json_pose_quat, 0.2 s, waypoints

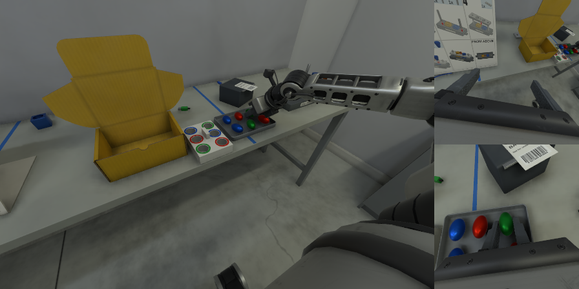R 526 -409 20, 67 5 -74, 8 -100 0, 28. L 284 336 218, 72 -38 -58, -45 -89 2, 110. Base. Head -28 42. Camera 114 -39 338, 66 -35 -67, -47 -88 0
{"right": {"position": [0.526, -0.409, 0.020], "rotation": [0.013, -0.933, -0.036, -0.359], "gripper": 0.028}, "left": {"position": [0.284, 0.336, 0.218], "rotation": [0.116, 0.865, -0.201, 0.444], "gripper": 0.110}, "base": [0.000, 0.000, 0.000], "head": [-0.489, 0.731]}

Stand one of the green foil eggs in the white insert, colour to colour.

{"right": {"position": [0.526, -0.409, 0.019], "rotation": [0.013, -0.933, -0.036, -0.357], "gripper": 0.026}, "left": {"position": [0.284, 0.335, 0.218]}}
